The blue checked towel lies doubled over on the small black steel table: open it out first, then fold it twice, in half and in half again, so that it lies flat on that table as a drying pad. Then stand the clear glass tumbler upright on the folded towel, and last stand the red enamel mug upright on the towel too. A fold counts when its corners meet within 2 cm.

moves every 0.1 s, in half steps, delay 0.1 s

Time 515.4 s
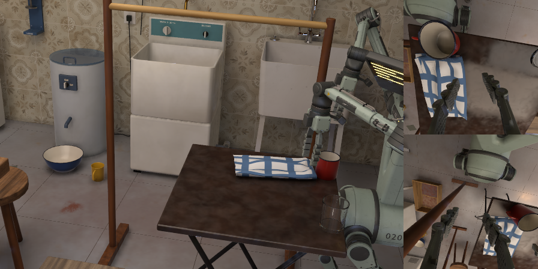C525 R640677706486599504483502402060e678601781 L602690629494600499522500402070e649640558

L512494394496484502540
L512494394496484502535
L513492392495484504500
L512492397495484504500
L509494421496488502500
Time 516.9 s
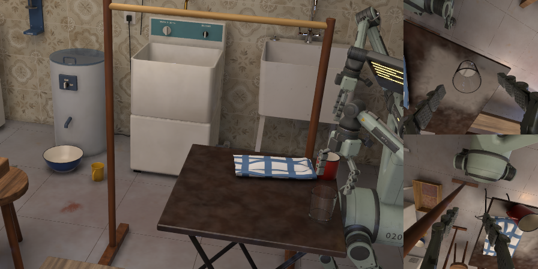C525 R640677706486599504483502402060e678600781 L608687583489599494545499411116e675668543

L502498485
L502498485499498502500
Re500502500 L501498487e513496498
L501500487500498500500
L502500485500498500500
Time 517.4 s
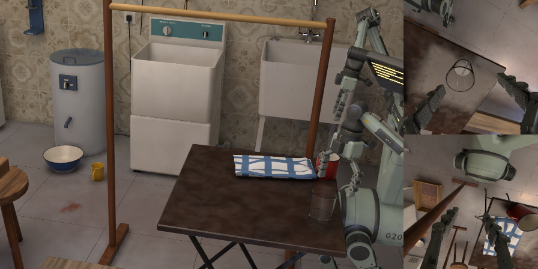C525 R640677706486599504482502402060e678600781 L608687579489599494547500412116e678668543

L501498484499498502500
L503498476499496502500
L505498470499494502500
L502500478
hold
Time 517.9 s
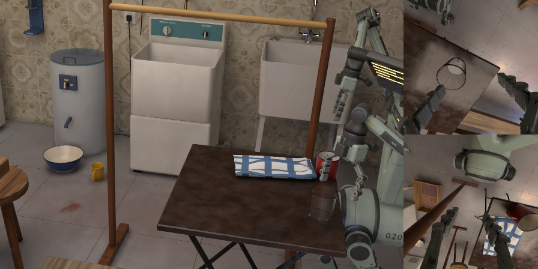C525 R640677706486599504482502402060e678600781 L609686573487599493550500413116e681668542

L500500500
hold
L499500502
L493506515
L484514530500502500500
L477520545500504500500
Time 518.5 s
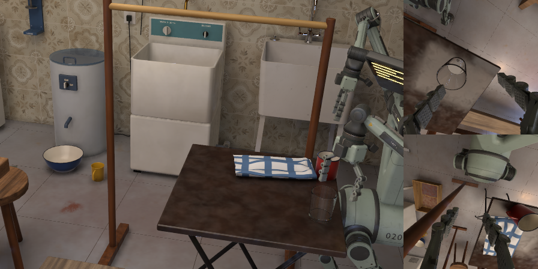C525 R640677706486599504482502402060e678600781 L607688576487599493549500413116e679668543

L474524550501506498500
L478532538
L488540523
L496544510
L499544502
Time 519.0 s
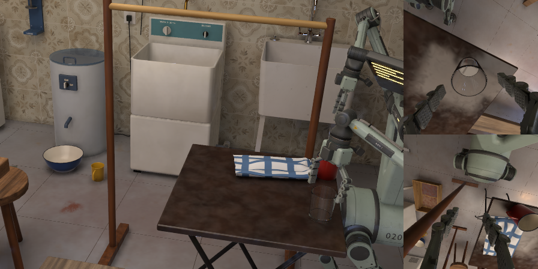C525 R640677706486599504483502402060e678600781 L603697584488599493547499412116e675667543

L500544500
L501538498
L500522500
L500506500
hold
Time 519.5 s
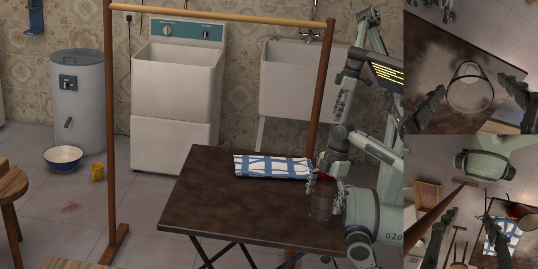C525 R640677706486599504483502402060e678600781 L602705584488599493547500412116e678668543

L500498500499500502460
L500500500499500502460
L500500500500500500460
hold
hold
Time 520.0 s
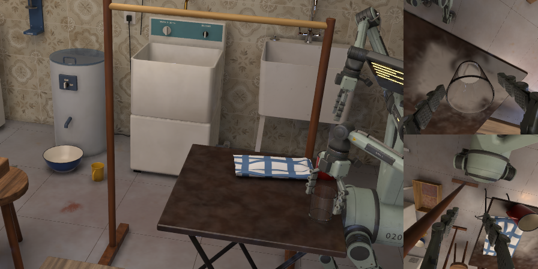C525 R640677706486599504483502402060e678600781 L602705584488599493547500412116e678668543

hold
L500500500500500500460
L500500500500500500462
hold
hold
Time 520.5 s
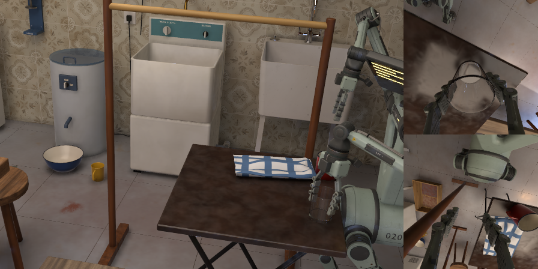C525 R640677706486599504483502402060e678600781 L602705584487599493547500412075e678668543

hold
hold
hold
hold
L500474500
L497450505500502500500
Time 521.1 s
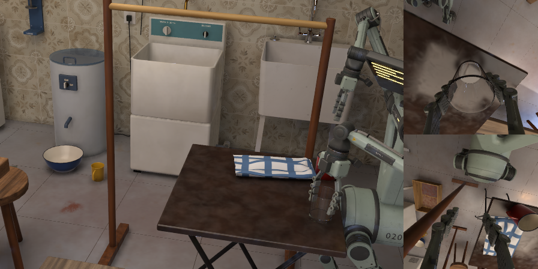C525 R640677706486599505483502402060e678600781 L603703584488599493547500412075e677667543

L482448533500506500500
L465458560500512500500
L452474581500516500500
L449490589500518500500
L447496592501520503500
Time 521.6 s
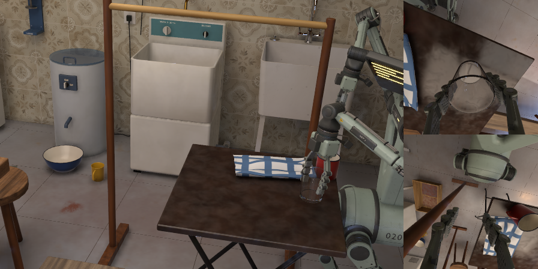C525 R640677706486599505483502402060e678600781 L593694601488599494536499407075e657664549

L446496591501520503500
L447496592502518501500e417482550
L447496592502518501500
L447496592502520501500
L448496590502520501500
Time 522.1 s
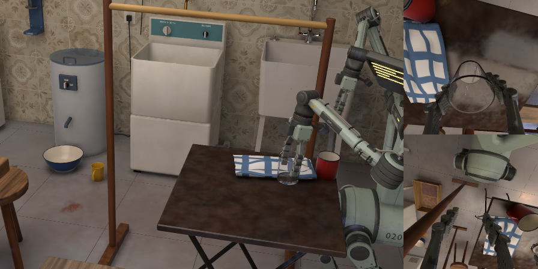C525 R640677706486599505482502402060e678600781 L578693627487599497518500402075e634660563

L447496589499518502500
L447496592499518502500
L447496592501520503500e445484574
L447496589501520503500
L450496584502518501500
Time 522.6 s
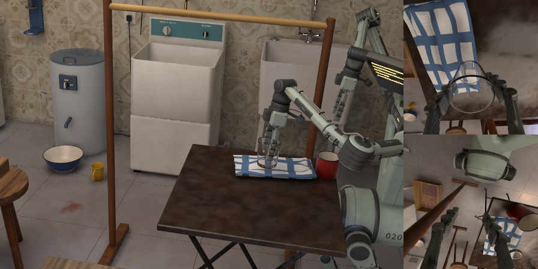C525 R640677706486599505482502402060e678600781 L564693652487599499500499400075e616657584

L454500577502516501500
L467516553501512503500
L482530529501506503500
L492538509
L497534501
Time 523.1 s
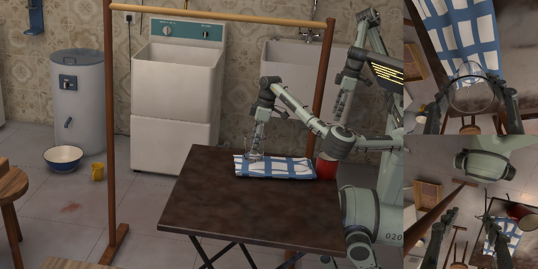C525 R640677706486599504482502402060e678600781 L556699665486599501491500400075e610659596

L499520497
hold
hold
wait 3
L502502501
L502506501
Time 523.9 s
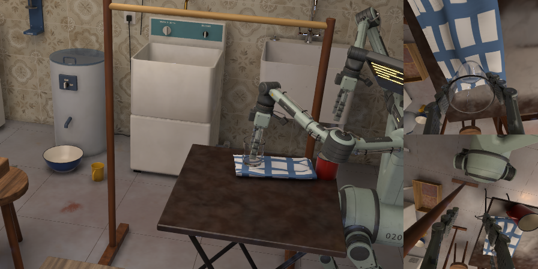C525 R640677706486599504483502402060e678600781 L556701665486599501491500400075e610661595

L500508500
L498506499
L500506500
L500508500
L500508500
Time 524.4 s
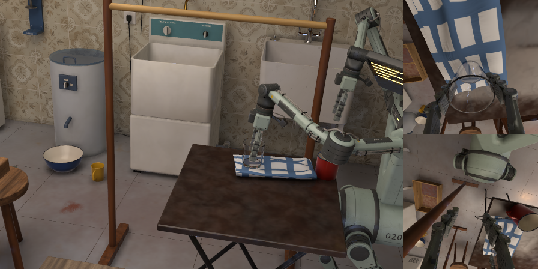C525 R640677706486599504483502402060e678600781 L556704665486599501491500400075e610662595

L500510500e501498498
L500514500
L500500500
hold
hold
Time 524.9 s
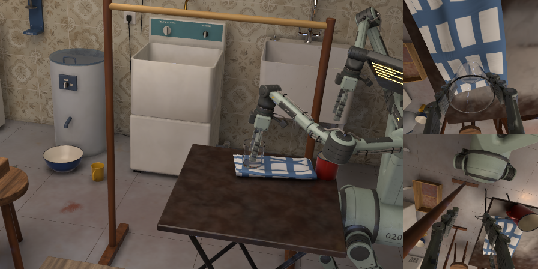C525 R640677706486599504483502402060e678600781 L556704665486599501491500400075e610661595

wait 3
L500498500
hold
hold
L500500500
L500502500500500500529
hold
L500500500501500498500
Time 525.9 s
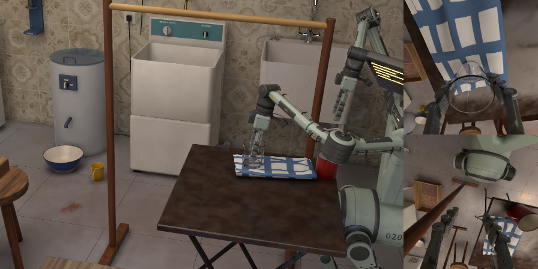C525 R640677706486599504483502402060e678600781 L556704665486599501491500400075e610661595

L500482500
L500460500
L500440500
L500430500
L500436500
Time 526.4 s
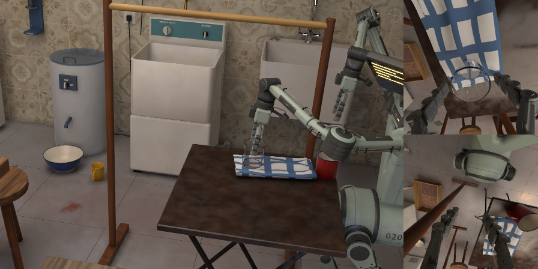C525 R640677706486599504482502402060e678600781 L556694665486599501491500400104e610656597

L500454500
L500476500
L500492500
hold
hold
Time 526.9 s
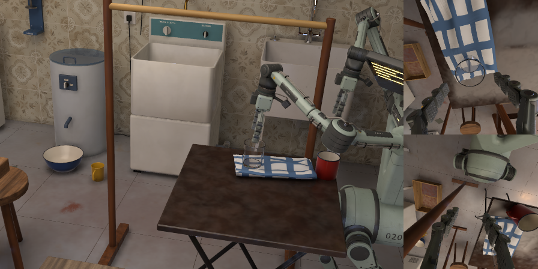C525 R640677706486599504483502402060e678600781 L556685665487599501491500400104e610653598

L508500498500506500512
L518500497500514500500
L531500496498522499500e508500479
L539502494497528498500e511498474
L545502493497532498500e515490472
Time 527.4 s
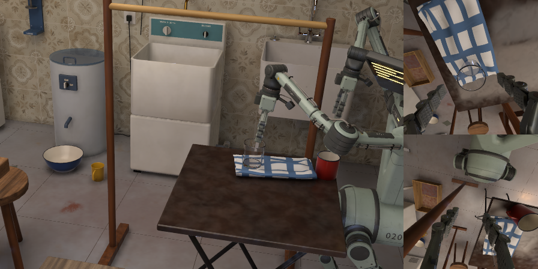C525 R640677706486599504483502402060e678600781 L562685664487599502475499403116e612653594

L547502492498534496500e519484469
L549500493498534496500e517488473
L550500491498534496500
L549500493498534496500
L549500493498534496500
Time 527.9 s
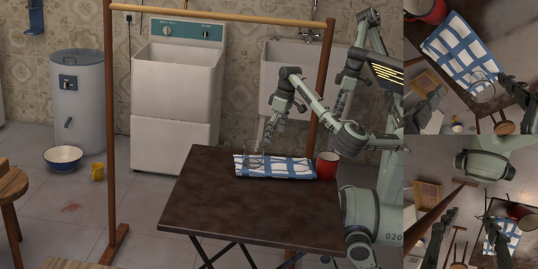C525 R640677706486599504483502402060e678601781 L576686662490599504445498416116e616652586

L549502493497534498500
L549502493498534496500
L547500492498534496500
L549502490498536496500e516492477
L550502491498536496500e519478481
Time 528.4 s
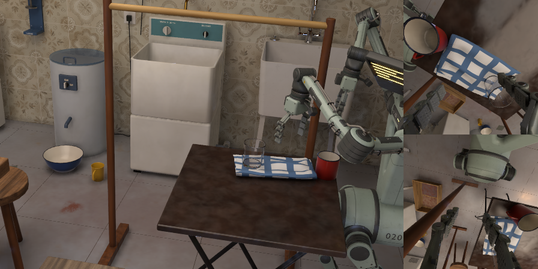C525 R640677706486599504483502402060e678600781 L590686659493600504420497440116e620652581

L549500493498534496500e516486482
L549500493497534498500
L549500493497534498500
L549502493498534496500
L547502492498534496500
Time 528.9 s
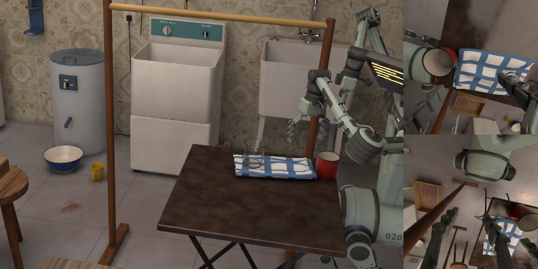C525 R640677706486599504483502402060e678600781 L604686657496600503405497469116e623651576

L547500492498534496500
L549500493498534496500
L549502493497534498500
L547502492497534498500
L542500493498530496500
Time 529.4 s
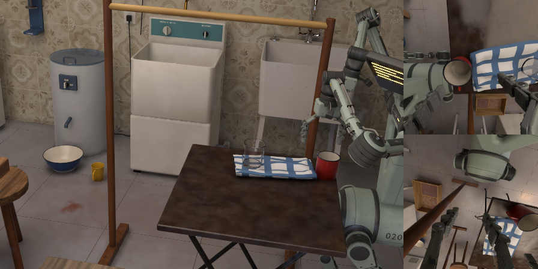C525 R640677706486599504483502402060e678600781 L617687655498600501400498502116e625652574

L536500494498524496500e506494494
L528500496499518497500
L518500497498512499500
L508502498498506499500
hold
